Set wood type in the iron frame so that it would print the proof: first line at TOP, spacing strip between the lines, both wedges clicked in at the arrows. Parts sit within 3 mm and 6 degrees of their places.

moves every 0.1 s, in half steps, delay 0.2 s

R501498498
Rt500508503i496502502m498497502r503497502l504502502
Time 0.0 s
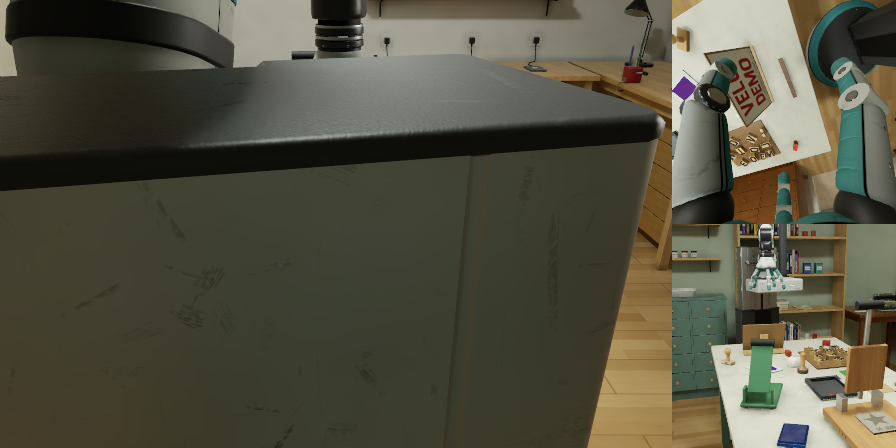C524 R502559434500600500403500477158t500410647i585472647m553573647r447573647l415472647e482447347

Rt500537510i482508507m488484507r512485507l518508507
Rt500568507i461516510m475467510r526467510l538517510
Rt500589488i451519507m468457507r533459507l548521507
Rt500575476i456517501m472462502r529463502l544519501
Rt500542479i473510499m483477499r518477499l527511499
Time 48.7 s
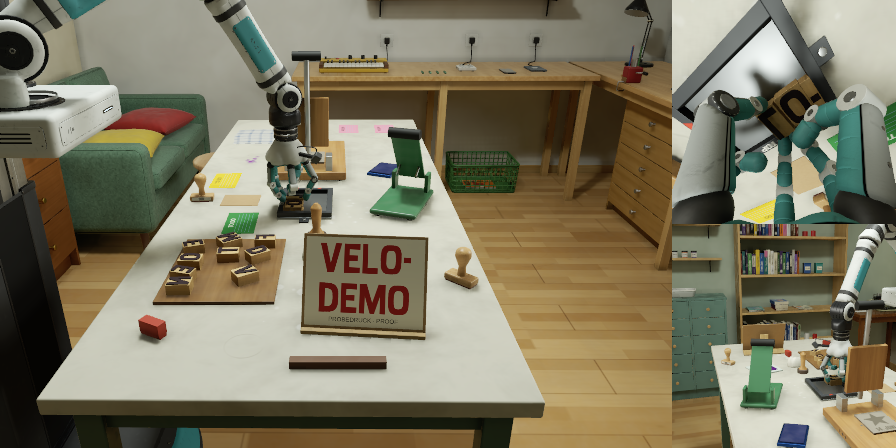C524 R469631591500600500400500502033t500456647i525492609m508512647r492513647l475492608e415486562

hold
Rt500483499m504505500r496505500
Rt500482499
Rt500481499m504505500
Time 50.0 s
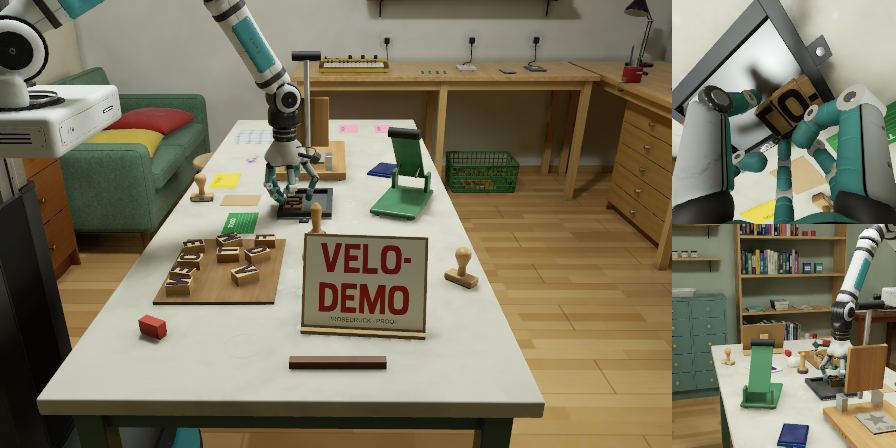C524 R469631591500600500400500502049t500446647i525492609m513518646r487518647l475492608e415486562

R497452497500502500500
R494438493500506500500
R486444481500524500500
R477458467500548500500
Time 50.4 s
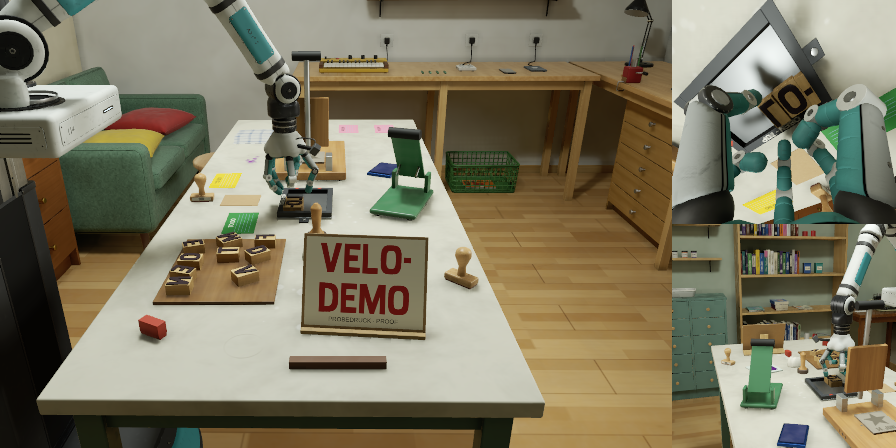C524 R468622590500600500400500504049t500446647i525492609m513518646r487518647l475492608e411479560

R466476447500572500500
R456490429500590500500
R446498417501600503500
R441500408499604502500
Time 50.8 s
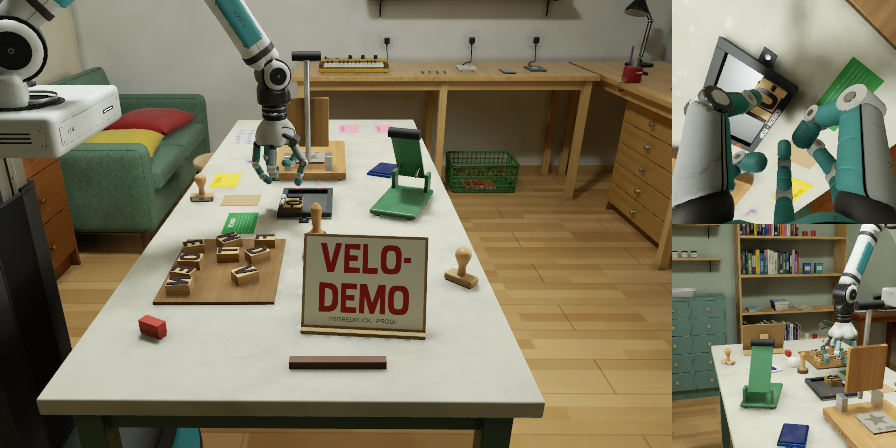C524 R461616579501600500416500553049t500446647i525492609m513518646r487518647l475492608e407471554

R438498405500604500500
R437498406500604500500
R437498406499604502500
R440500405499604502500
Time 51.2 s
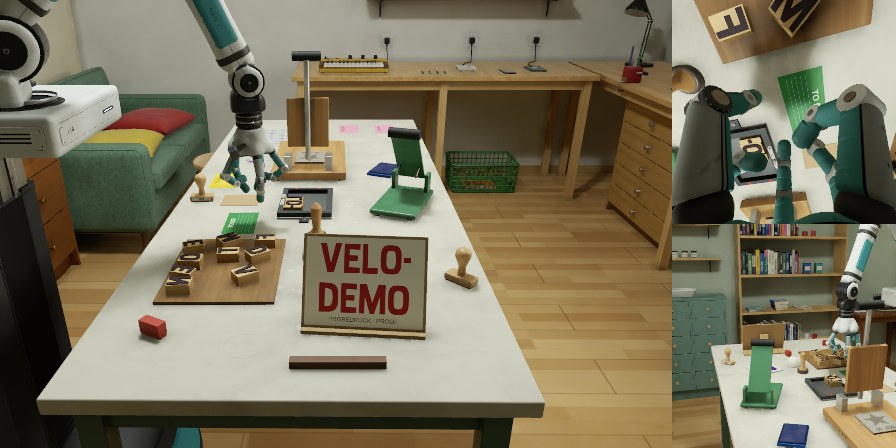C524 R448616559500600501480499598049t500446647i525492609m513518646r487518647l475492608e402464544

R440500405499604502500
R439500407497602501500
R444502416497600501500
R453508431500594500500
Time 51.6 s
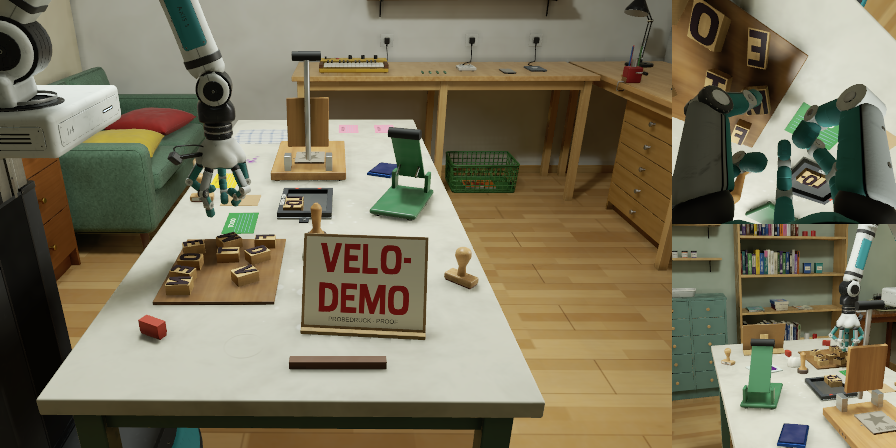C524 R435617538500600501557499582049t500446647i525492609m513518646r487518647l475492608e398459533

R465522449500572500500
R476534464499548502500
R486532481499526502500
R494522493498510499500
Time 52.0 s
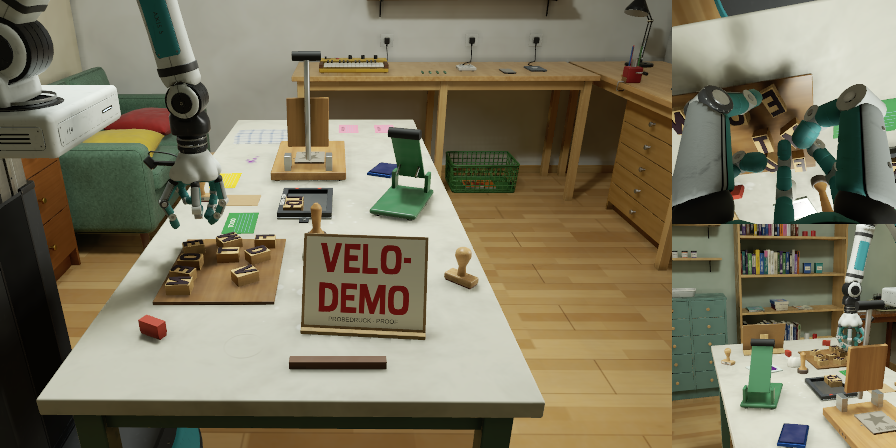C524 R427621526500600501592500539049t500446647i525492609m513518646r487518647l475492608e401460526

hold
R498500499
hold
hold
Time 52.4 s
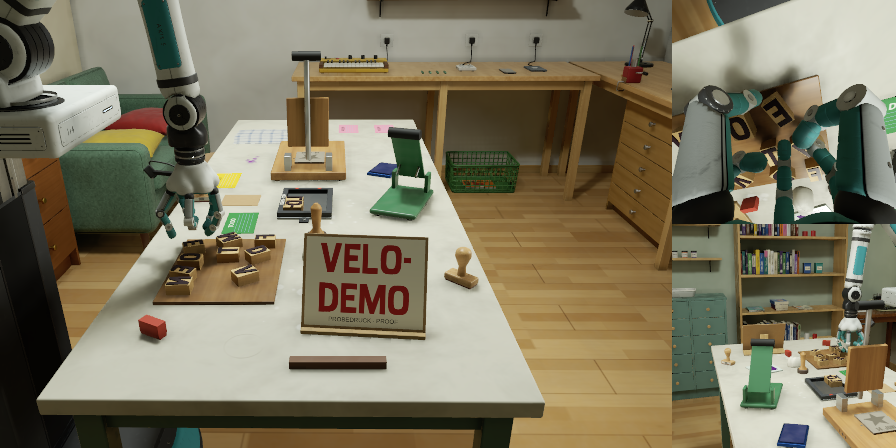C524 R427624526500600500594500535049t500446647i525492609m513518646r487518647l475492608e403462526

R500512500
R500524500
R498528499
R498526499
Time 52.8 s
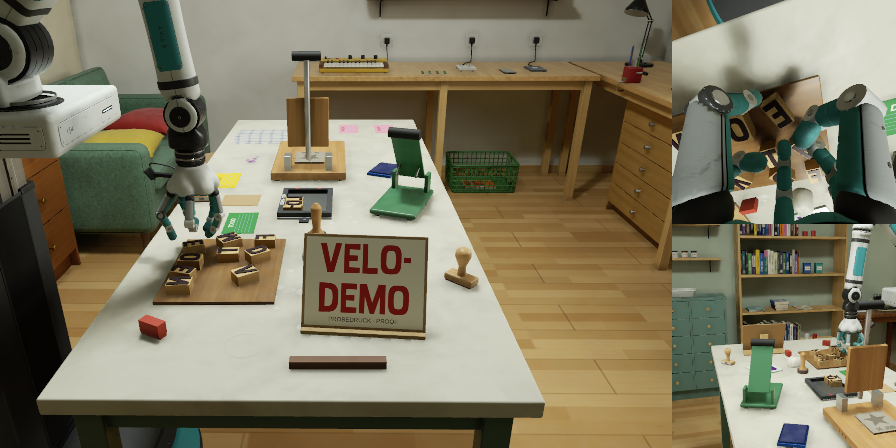C524 R427627526500600500594500535049t500446647i525492609m513518646r487518647l475492608e406465526

R496518498
R498510499
hold
R499500497
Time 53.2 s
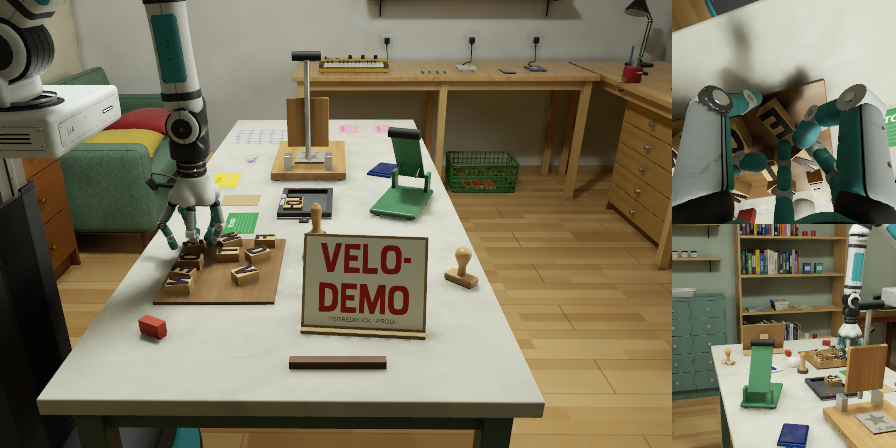C524 R427632526500600500594500535049t500446647i525492609m513518646r487518647l475492608e410468526

hold
hold
Rt500511500m496495500r503495500
hold
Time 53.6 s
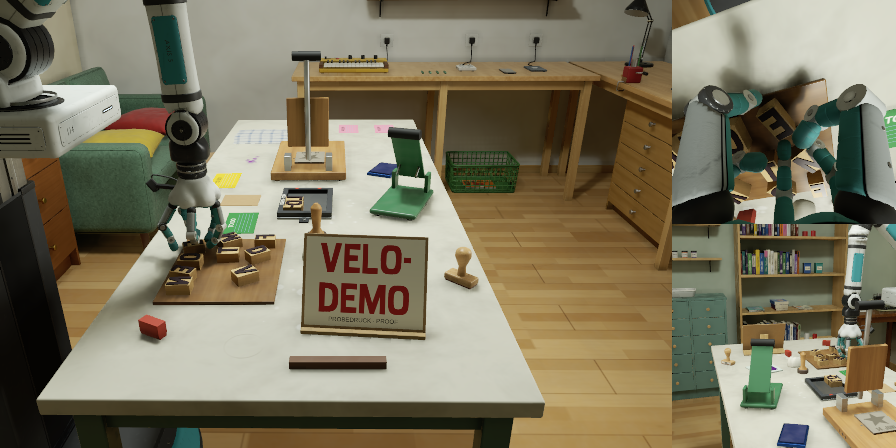C524 R427632526500600500594500535049t500446647i525492609m513518646r487518647l475492608e410469526

Rm496495500r504495500
Rm497496500r503496500
Rt500503499m496494499r503495499
Rt500505499r504493498
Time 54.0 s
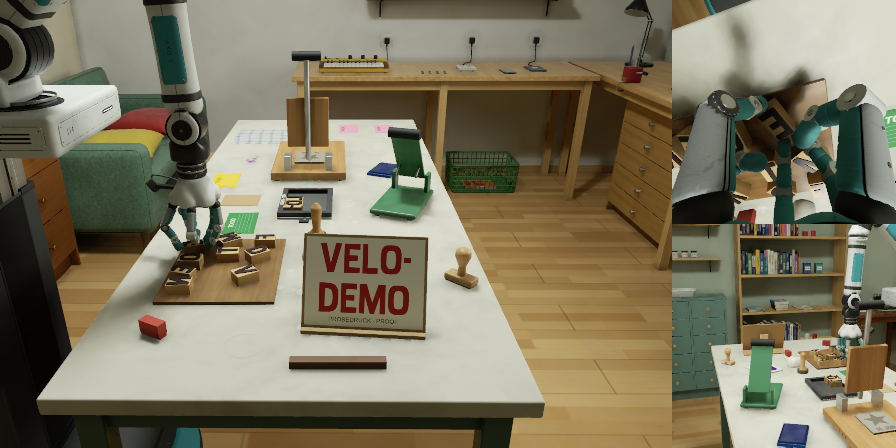C524 R427632526500600500594500535036t500456647i525492609m510514647r490514648l475492608e410469526

Rt500507498m496492498r504492496
Rt500509497m496492497r504491495
Rt500511497m497492495
Rt500513496m500495497r502493495
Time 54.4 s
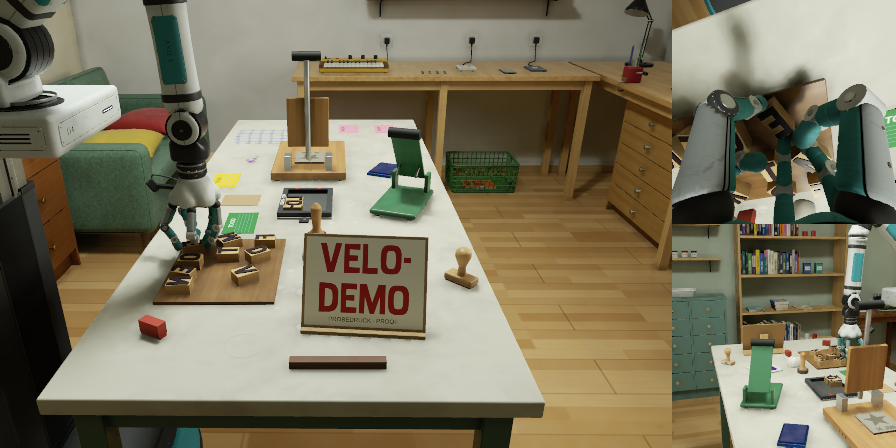C524 R427632526500600500594500535032t500455647i525492609m508511648r492511647l475492608e410469526

hold
hold
R498488499
R498472499
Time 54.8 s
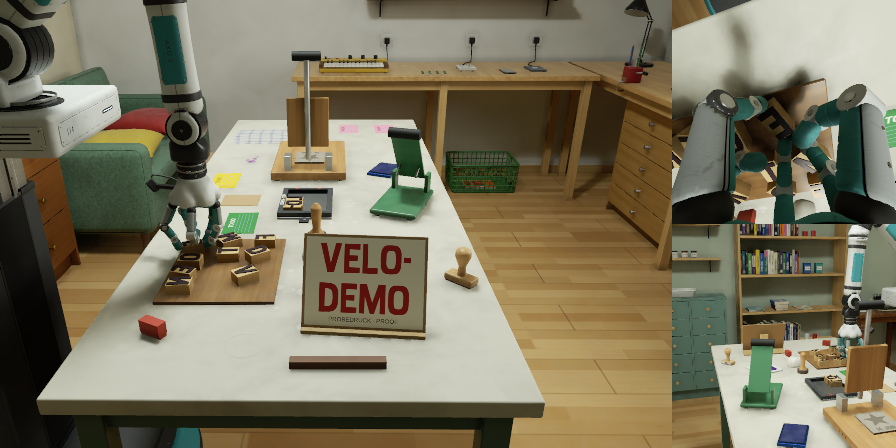C524 R427632526500600500594500535033t500456646i525492609m508512648r492512646l475492608e410469526

R500452500500502500500
R500438504
R511442520500502500500
R526456537502504501500
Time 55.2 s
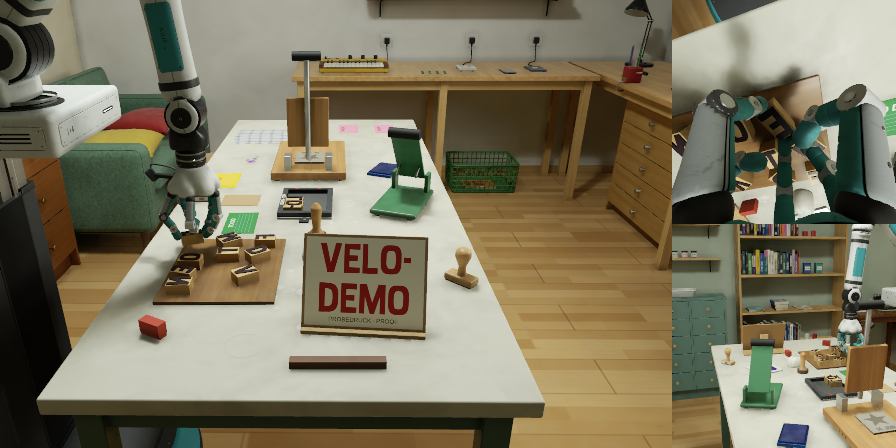C524 R427622526500600500594500534033t500456646i525492609m508512648r492512646l475492608e402461526

R544476560502506501500
R558492579500508500500
R564498590500512500500
R568498596500514500500
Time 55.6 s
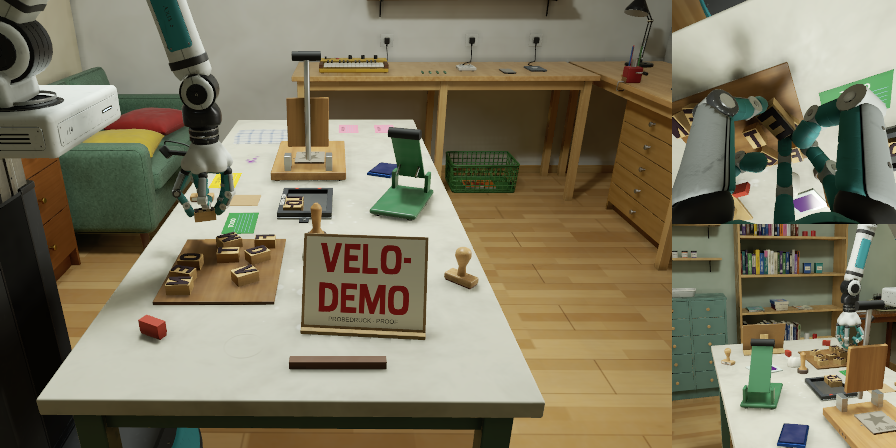C524 R437616539500600500595500530033t500456646i525492609m508512648r492512646l475492608e399459534

R567498598502516501500
R567498598503518499500
R570498597503518499500
R570498597503518499500
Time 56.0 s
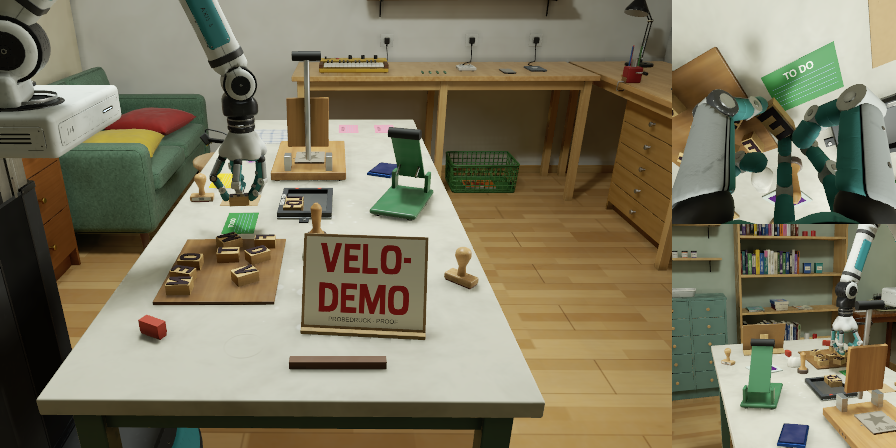C524 R452616561500600500598500518033t500456646i525492609m508512648r492512646l475492608e404465545

R570498597501516498500
R568498596501514498500
R562502589503512499500
R556510578503508499500
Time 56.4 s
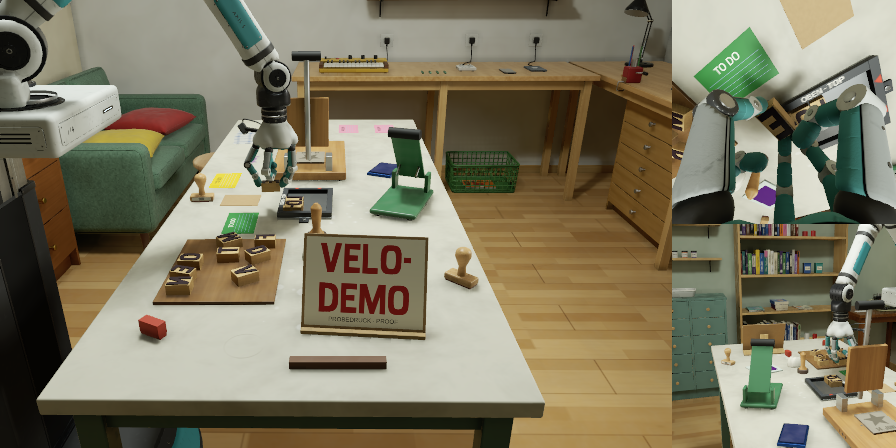C524 R468616583500600499600500505033t500456646i525492609m508512648r492512646l475492608e409475556

R542522559500506500500
R527534539500504500500
R512532518503502499500
R503520503
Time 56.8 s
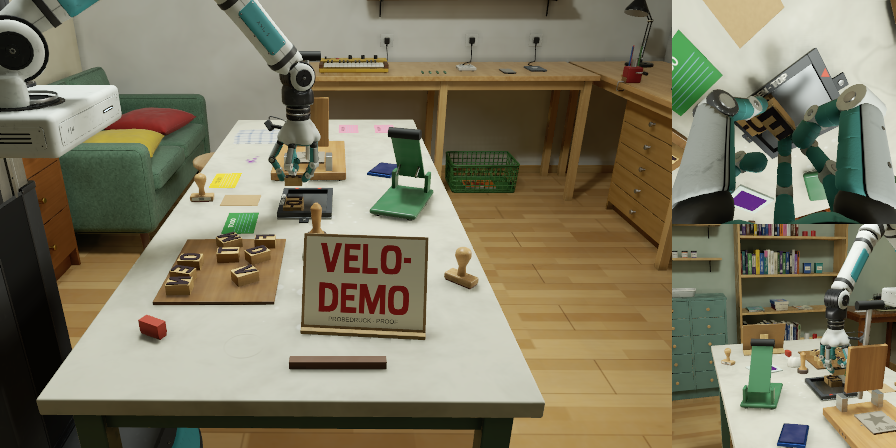C524 R478622598499600499600501500033t500456646i525492609m508512648r492512646l475492608e415486563

R499508497
hold
hold
hold
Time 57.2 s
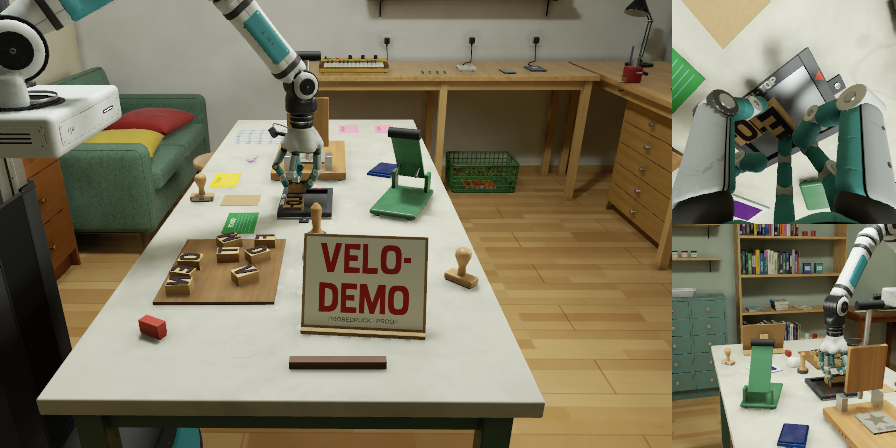C524 R478625598500600500600500500033t500456646i525492609m508512648r492512646l475492608e416489564

R497498503
R497500507499502497500
R498508506
R497516501
R496522498
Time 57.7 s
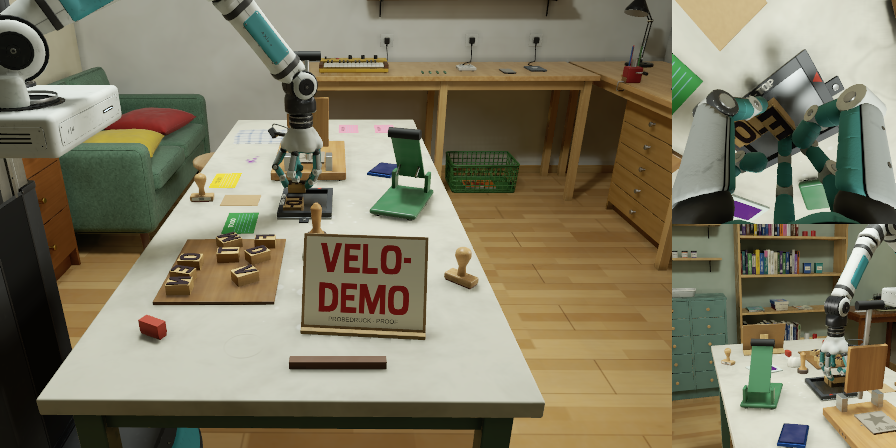C524 R478626600501600500600499499033t500456646i525492609m508512648r492512646l475492608e416489565

R497520497
R495514491
R491506485
R492500488
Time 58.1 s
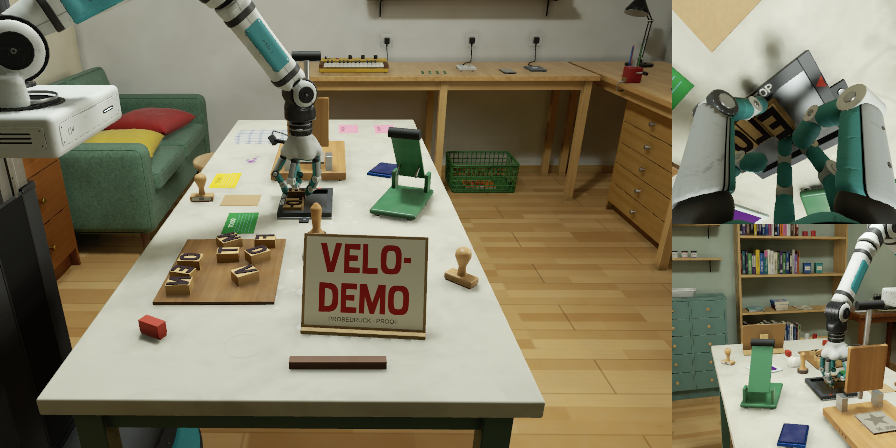C524 R478631599501600500600499499033t500456646i525492609m508512648r492512646l475492608e417492565

R495500491
R495500496
hold
hold
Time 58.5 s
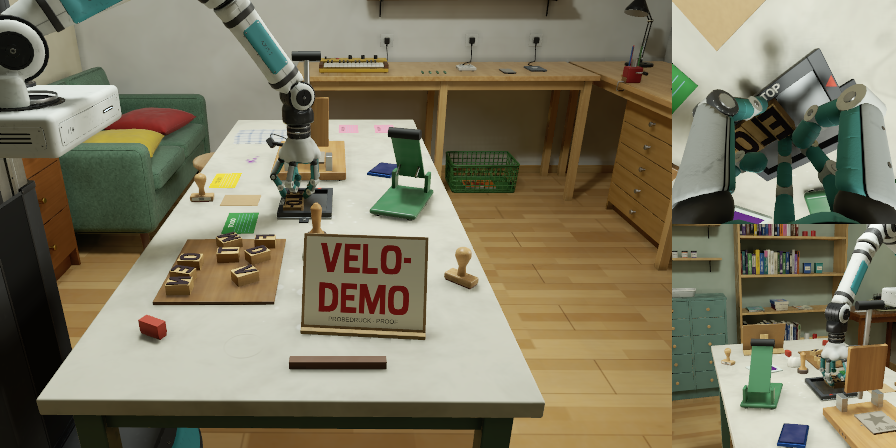C524 R477631597501600500600499499033t500456646i525492609m508512648r492512646l475492608e417492565

hold
Rt500486500m504505500r496505500
Rt500482499
Rt500481499m504505500r496505500
Rt500496500m503505500r496506500
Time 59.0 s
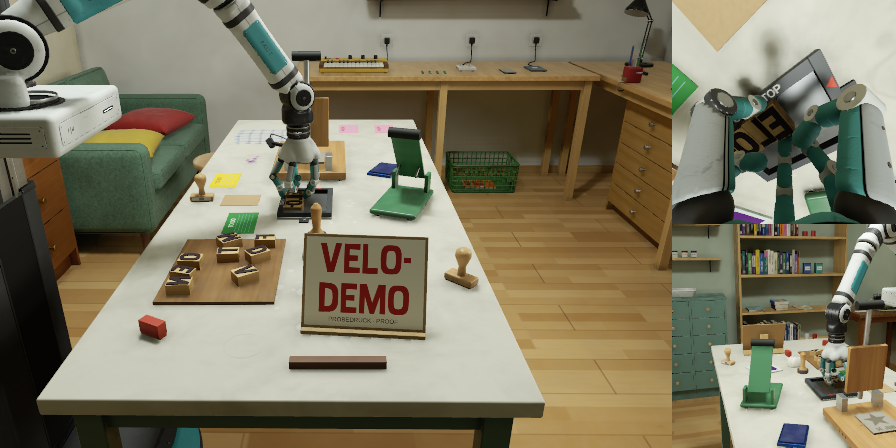C524 R477631597501600500600499499044t500446646i525492609m511515647r490515646l475492608e417491565

Rt500506501m502502500r498503500
Rt500508501m501501500r499501501
Rt500505501r500499501
hold
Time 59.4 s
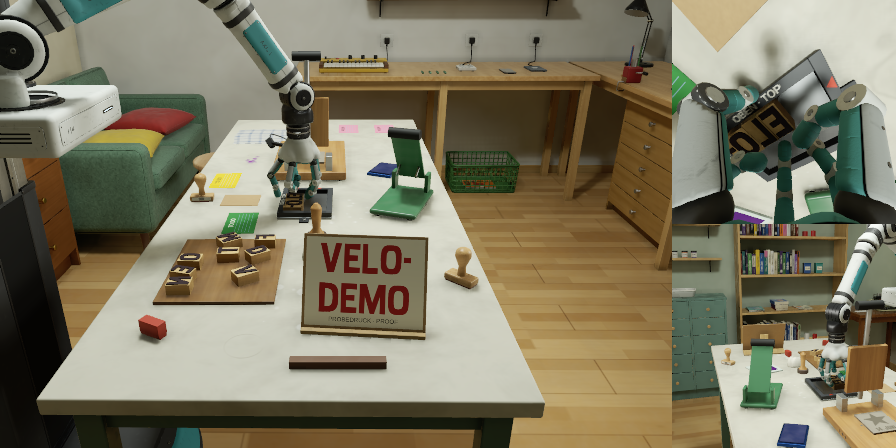C524 R477631597501600500600499499052t500444646i525492609m513519647r487519646l475492608e417491565

Rt500501500
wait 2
R499486497
R499472497m500500499
R497452497
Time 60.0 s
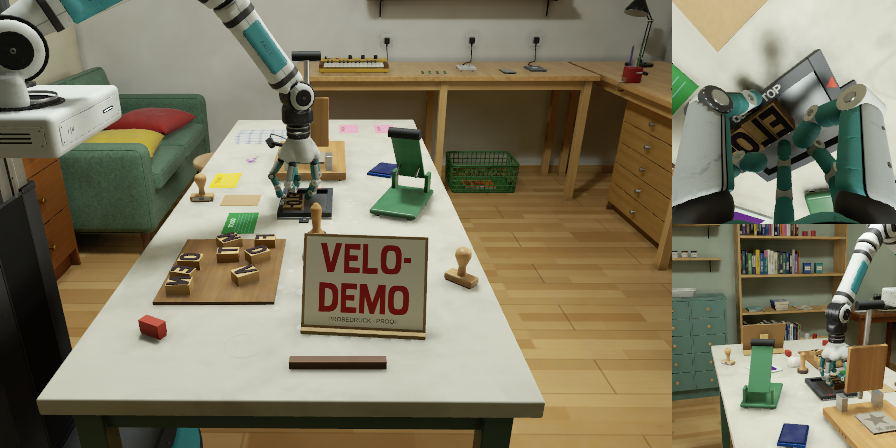C524 R477631597501600500600499499050t500447647i525492609m513519647r487518647l475492608e417491564

R497438492
R494444474500498500500
R490458450500494500500
R487476423500490500500
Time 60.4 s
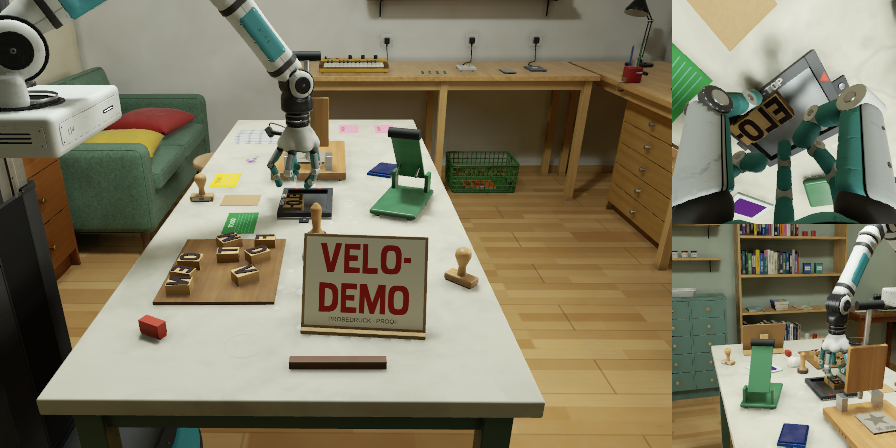C524 R477620596501600500600499499049t500447647i525492609m513518646r487518647l475492608e413483561

R481490401499488502500
R477498389499486502500
R476498381500482500500
R476498377500478500500
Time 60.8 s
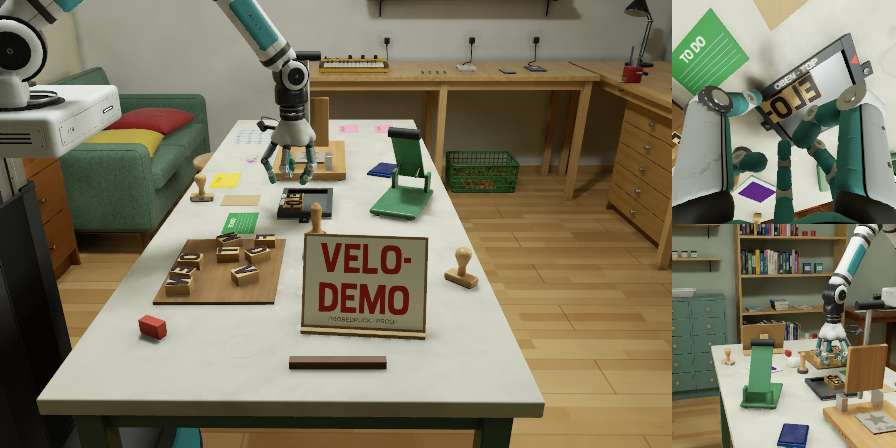C524 R473616578500600500600500507049t500447647i525492609m513518646r487518647l475492608e412475551

R477498378500474500500
R477498380498472499500
R477498380498472499500
R477498378497472501500
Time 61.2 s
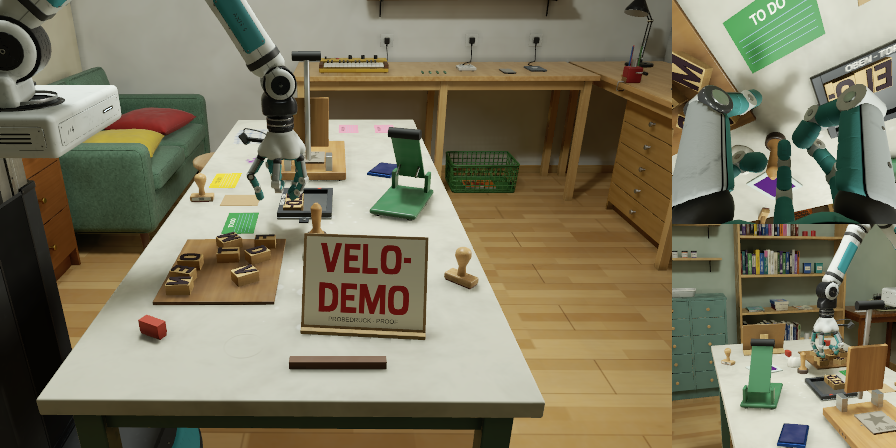C524 R469616551501600501597499525049t500447647i525492609m513518646r487518647l475492608e410470537

R477500378497474501500
R477500378498478499500
R477498380500482500500
R479502389500486500500
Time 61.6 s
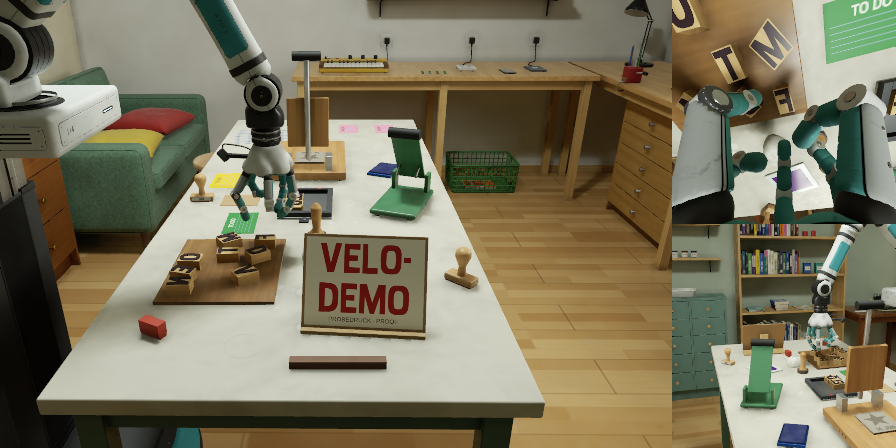C524 R464617524501600500590499544049t500447647i525492609m513518646r487518647l475492608e409467523

R481510401498488499500
R484522424497490501500
R490532450497494501500
R496532474
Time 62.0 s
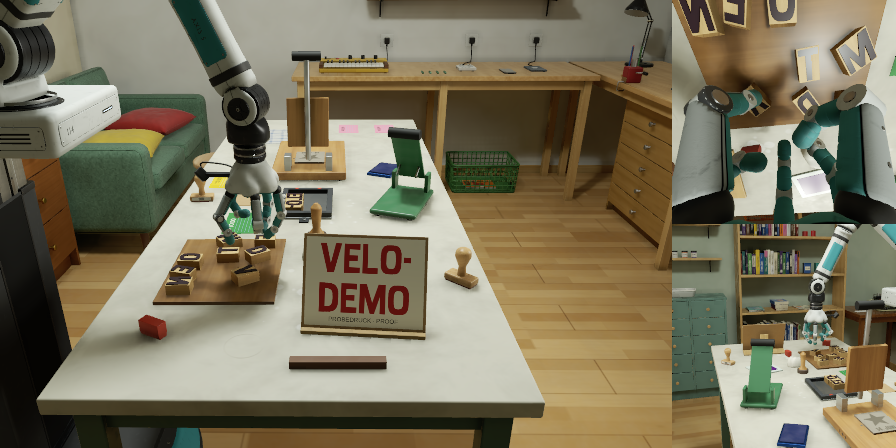C524 R460618501501600501584499554049t500447647i525492609m513518646r487518647l475492608e409469511

R497522492
R498510499
hold
hold
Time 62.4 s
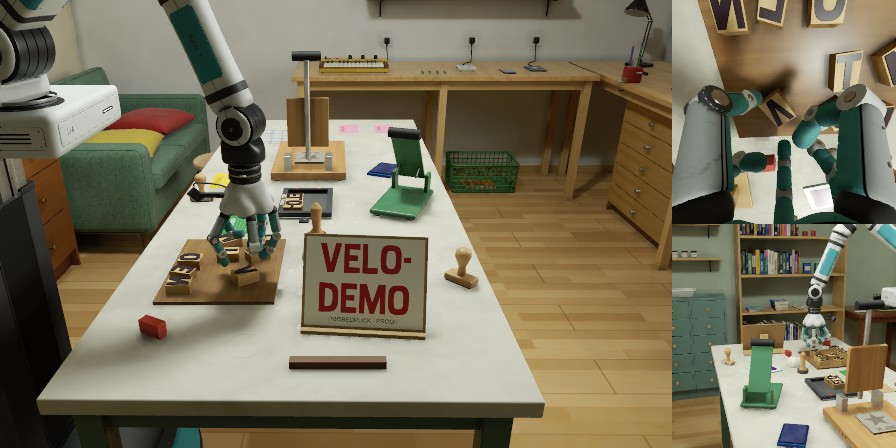C524 R459624496500600500583500555049t500447647i525492609m513518646r487518647l475492608e412472509

hold
hold
R497498501
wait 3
R500510500
R500524500
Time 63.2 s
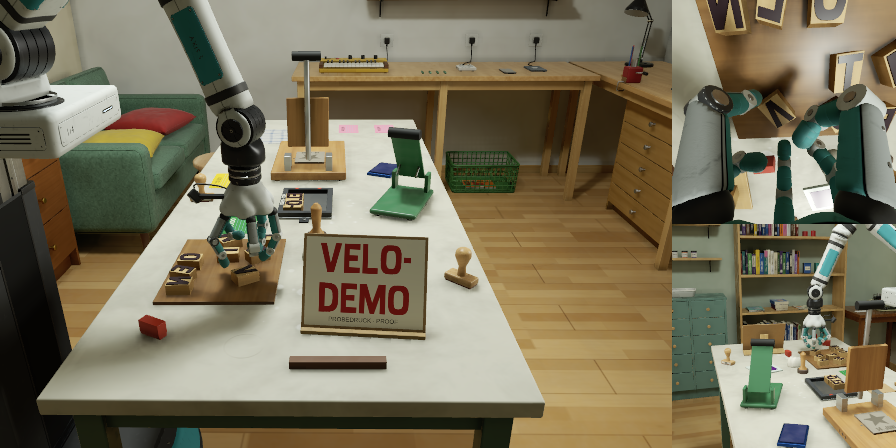C524 R459624496500600500583500555049t500447647i525492609m513518646r487518647l475492608e412472509

R498528499
R498526499
R497518501
R498510499
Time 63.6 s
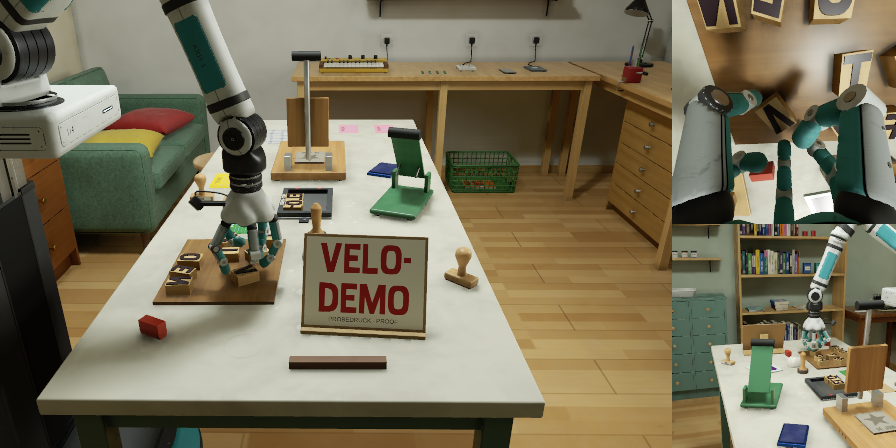C524 R459629496500600500583500555049t500447647i525492609m513518646r487518647l475492608e415476508

R498504499
hold
hold
Rt500511500m496495500r503495500
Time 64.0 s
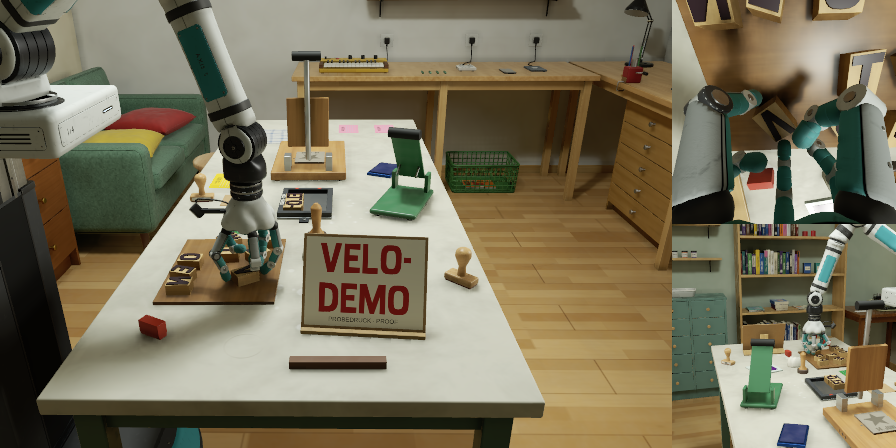C524 R459632496500600500583500555049t500447647i525492609m513518646r487518647l475492608e416478508

hold
Rt500508500m496495500r504495500
Rm497496500r503496500
Rt500503499m497494500r504494499
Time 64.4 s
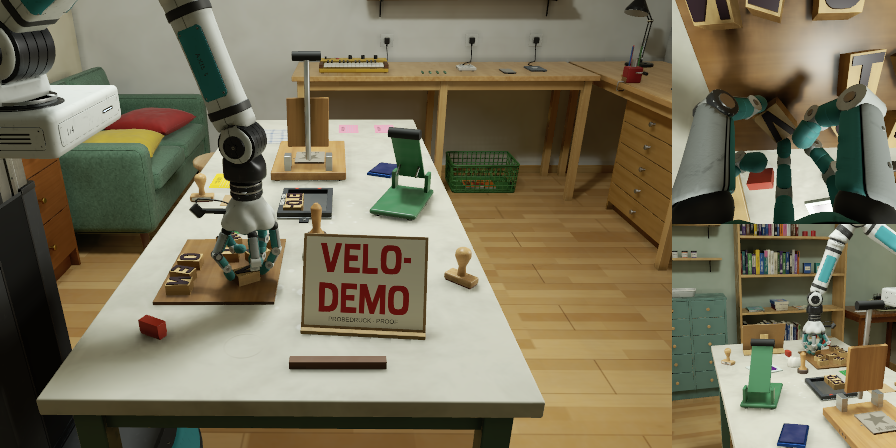C524 R459632496500600500583500555037t500456647i525492609m510515647r490515647l475492608e416478508

Rt500505499r504492498
Rt500506498m497492498r505491496
Rt500509498m497492496r505491495
Rt500511497r502493496
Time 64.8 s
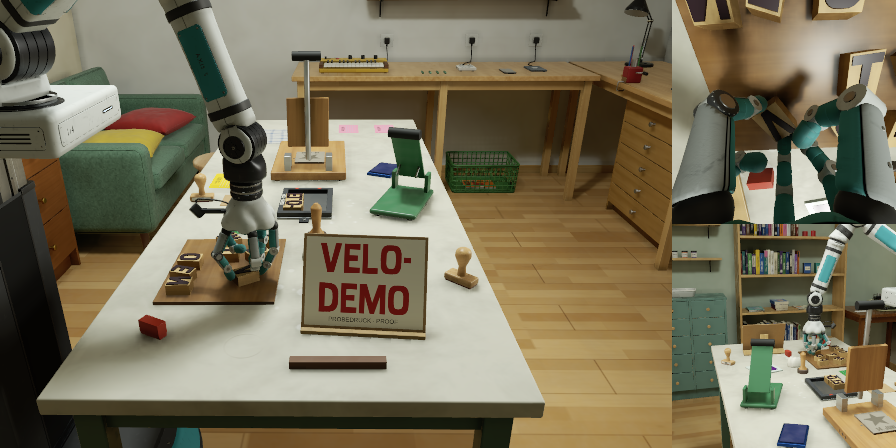C524 R459632496500600500583500555033t500455647i525492609m509512648r492512648l475492608e416478508

Rt500514496m499496497r500496497
hold
hold
R498486499
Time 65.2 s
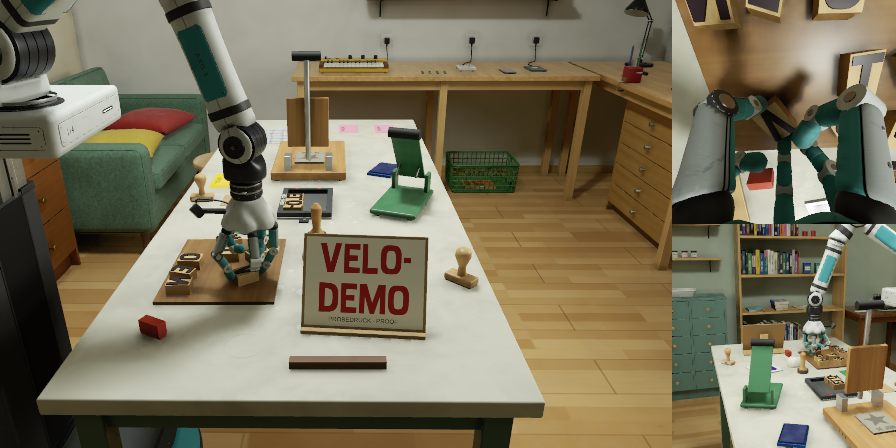C524 R459632496500600500583500555033t500456646i525492609m508513648r492513647l475492608e416478508

R498472499
R499452502500498500500
R501438509500494500500
R502440527500482500500
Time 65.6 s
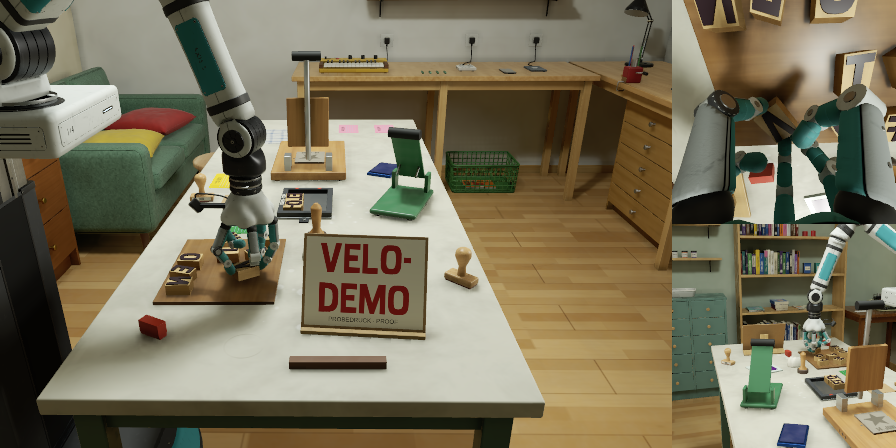C524 R459626496500600500583500556034t500457646i525492609m508513648r492514647l475492608e413473509

R503456551502466501500
R509476582500446500500
R512490607500430500500
R510498621500420500500
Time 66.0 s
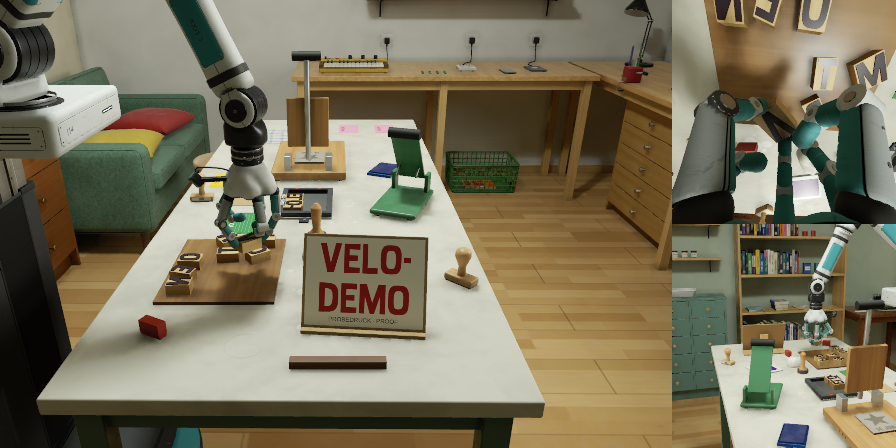C524 R461617508500600500566500575034t500457646i525492609m508513648r492514647l475492608e408467516

R510498626500416500500
R511498628502414501500
R511498628502412501500
R512498626503412499500
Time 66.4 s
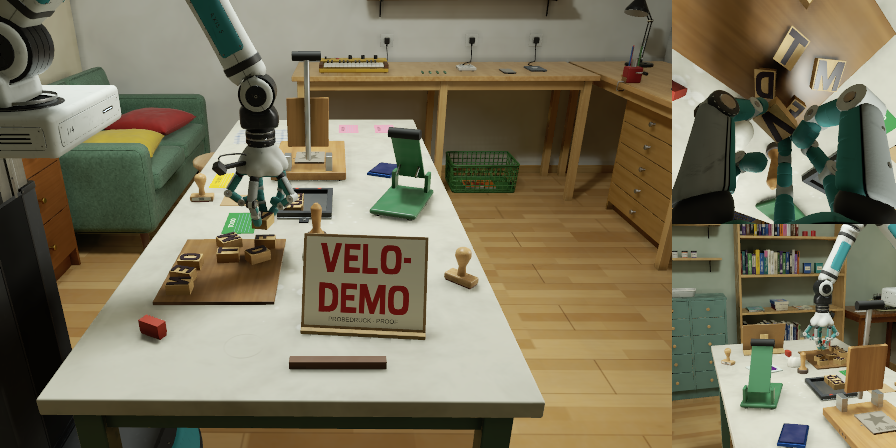C524 R463616536500600499508501600034t500457646i525492609m508514648r492514647l475492608e409467531

R512498626503412499500
R512498626503414499500
R512498626500414500500
R512498626500412500500
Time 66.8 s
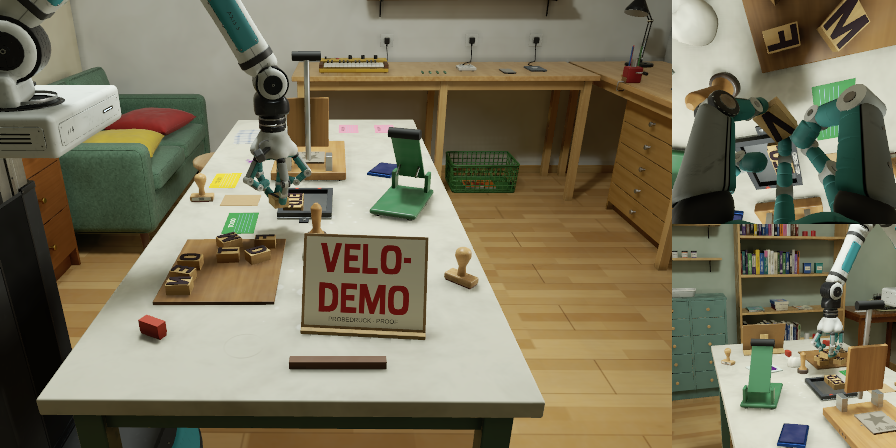C524 R466616565500600500443500582034t500457646i525492609m508514648r492514647l475492608e409471546

R511498624503414499500
R511502618503420499500
R510508606502428501500
R507522581502446501500
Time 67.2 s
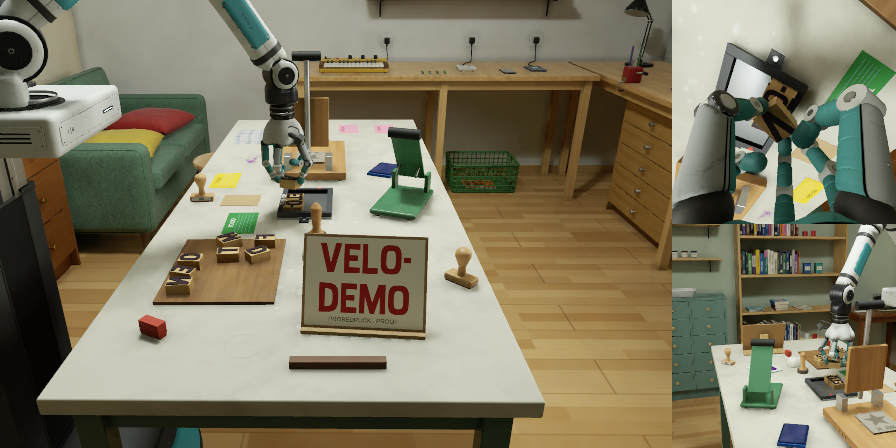C524 R469617593500600499405501531034t500457646i525492609m508514648r492514647l475492608e409477560

R506534552503464499500
R503532525503482499500
R500520506
R498508499
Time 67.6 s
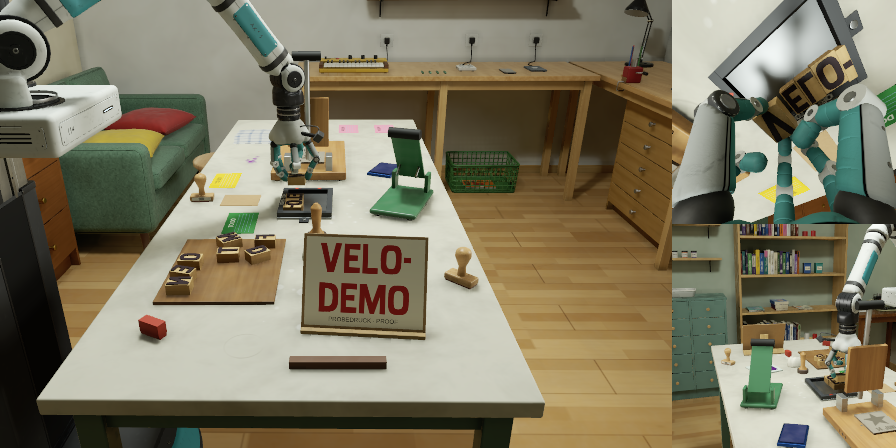C524 R470623606500600500400500500034t500457646i525492609m508514648r492514647l475492608e412486568

R499502497501500498500
hold
hold
hold
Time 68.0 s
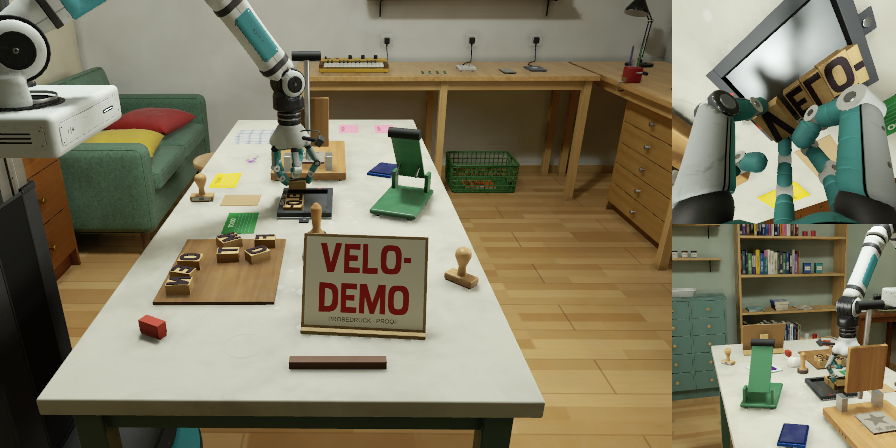C524 R470625606501600500400501500034t500457646i525492609m508514648r492514647l475492608e412487568

hold
R497496497
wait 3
R499510497
R499520497499502502500
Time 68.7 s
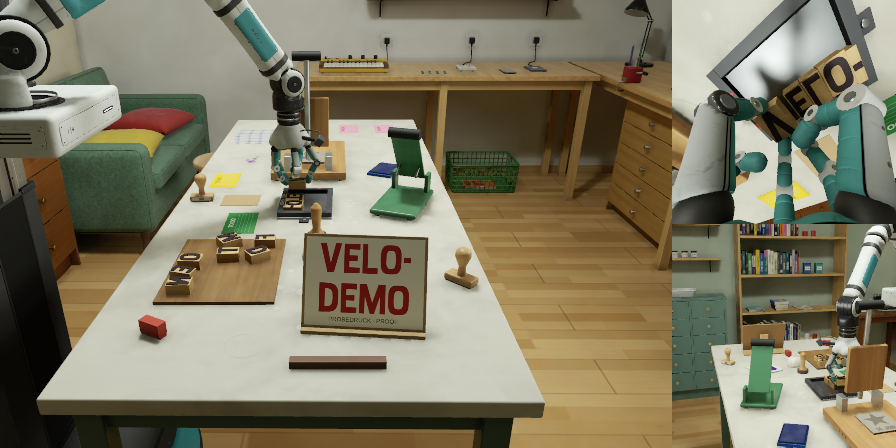C524 R470625606501600500400501500034t500457646i525492609m508514648r492514647l475492608e412486568

R499524497
R498520499
R493514495
R492504494
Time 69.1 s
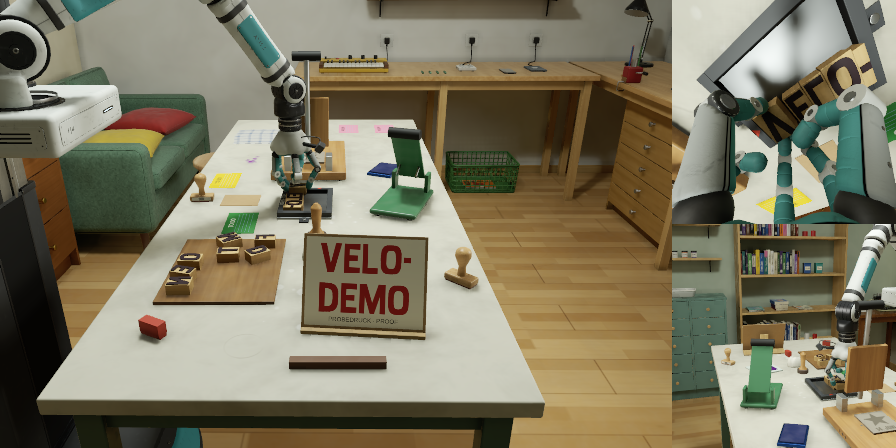C524 R470630606500600500400500501034t500457646i525492609m508514648r492514647l475492608e414490569

R492500492
R493500495
hold
hold
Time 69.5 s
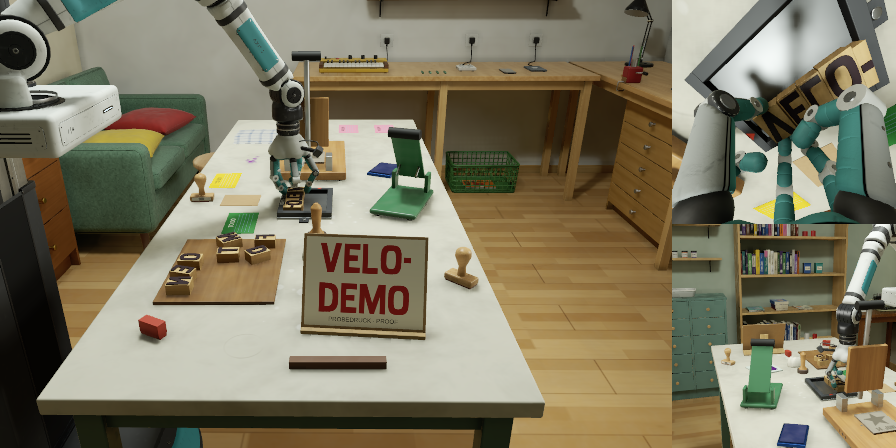C524 R469631605500600500400500501034t500457646i525492609m508514648r492514647l475492608e414490569

hold
Rt500483499m504505500r496505500
Rt500482499
Rt500481499
Rt500496500m502503500r498503500
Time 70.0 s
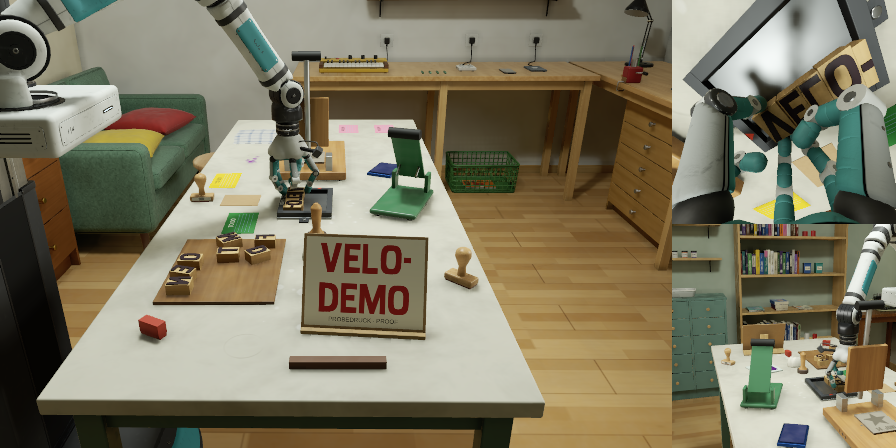C524 R469631605500600500400500501046t500445646i525492609m511516647r489516647l475492608e414490569

Rt500505501m501501499r499501500
Rt500508501
hold
hold
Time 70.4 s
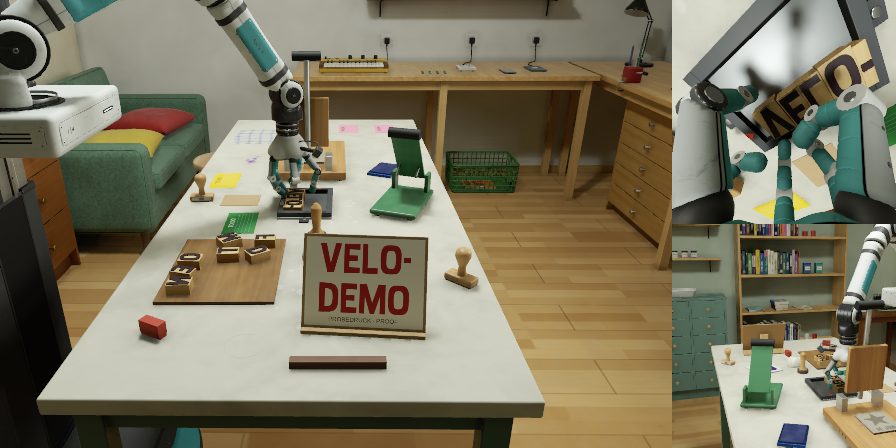C524 R469631605500600500400500501051t500444646i525492609m512518647r487518647l475492608e414490569

Rt500501500
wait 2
R499484497r499500499
R499468497
R497442497
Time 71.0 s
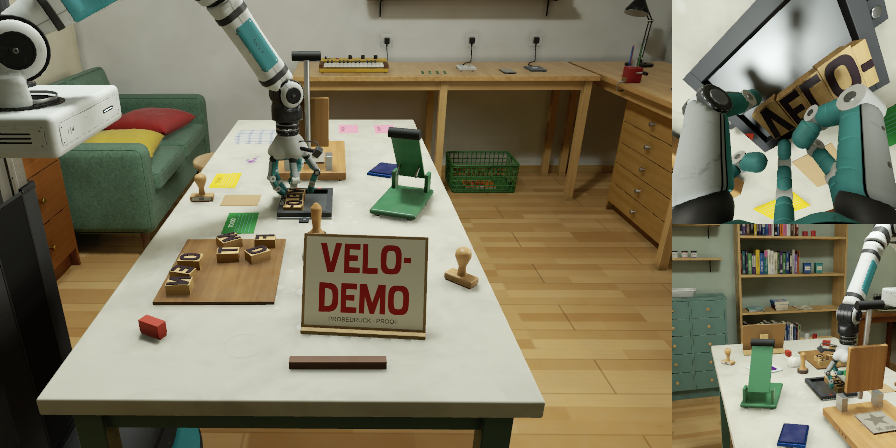C524 R469630605500600500400500501049t500446646i525492609m513518647r487518647l475492608e414489569

R498418490
R503398471500504500500
R506388448500508500500
R510386420500512500500
